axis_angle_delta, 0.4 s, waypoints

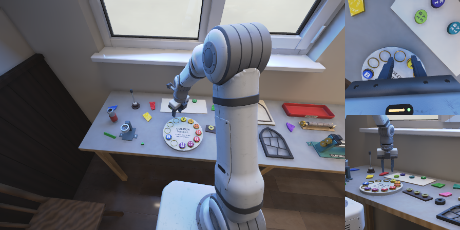R 530 210 840, 6 10 -99, 80 -60 -1, 41. Camera 0 161 1442, 64 9 -76, 14 -99 0

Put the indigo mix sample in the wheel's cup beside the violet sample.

position: 13.7 3.9 -2.6; rotation: 0.16 -0.20 -0.97 10.3
